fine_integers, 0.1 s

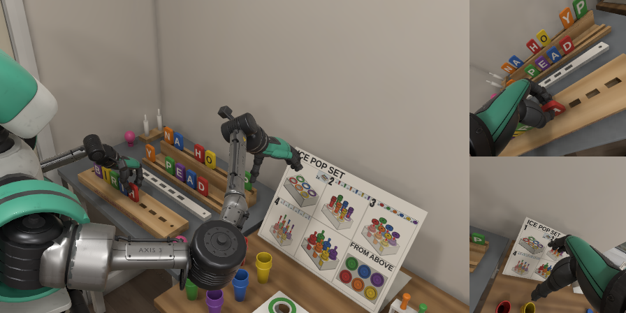R 622 -52 310, 13 11 -99, 99 -4 12, 96, tips 15 -12 123, 21 106 124, 4 106 125, -13 107 122, -28 104 102. L 383 365 77, 0 -1 -100, -95 -30 0, 7, tips 15 -35 124, 24 -57 125, 6 -58 125, -10 -43 56, -22 -42 51. Base. Camera -9 -835 993, 46 70 -54, 84 -53 2
62167,-5187,30998,22477,21663,2634,9600,1496,-1202,12307,2111,10564,12424,395,10633,12533,-1254,10668,12163,-2815,10435,10223,38282,36495,7743,25349,-18508,130,738,1486,-3542,12385,2387,-5746,12504,628,-5815,12482,-978,-4260,5617,-2191,-4174,5113,0,0,0

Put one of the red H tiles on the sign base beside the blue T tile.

62200,-5186,30955,22481,21665,2623,9600,1492,-1200,12307,2113,10562,12425,393,10631,12533,-1256,10666,12164,-2816,10434,10224,38226,36523,7524,25338,-18493,92,871,1484,-3438,12386,2444,-5898,12503,623,-5972,12482,-986,-4277,5588,-2125,-4092,5188,0,-1,2
